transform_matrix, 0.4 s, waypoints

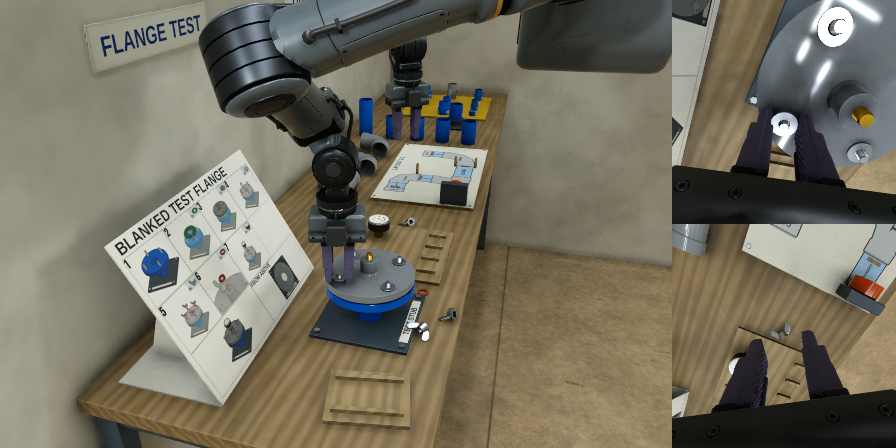R 336 -399 214, 0 0 -100, -81 -58 0, 35. L 343 115 119, 0 0 -100, -97 -26 0, 25. Base. Camera 74 893 636, 29 -84 -45, -95 -32 -3
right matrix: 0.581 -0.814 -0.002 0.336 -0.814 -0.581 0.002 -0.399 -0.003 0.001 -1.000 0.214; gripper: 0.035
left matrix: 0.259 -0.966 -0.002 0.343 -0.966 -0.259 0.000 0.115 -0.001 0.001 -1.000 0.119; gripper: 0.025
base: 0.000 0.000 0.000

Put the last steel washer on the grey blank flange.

right matrix: 0.581 -0.814 -0.002 0.335 -0.814 -0.581 0.002 -0.399 -0.003 0.001 -1.000 0.214
left matrix: 0.259 -0.966 0.007 0.343 -0.966 -0.259 -0.005 0.115 0.006 -0.005 -1.000 0.114; gripper: 0.035
base: -0.001 -0.001 0.000
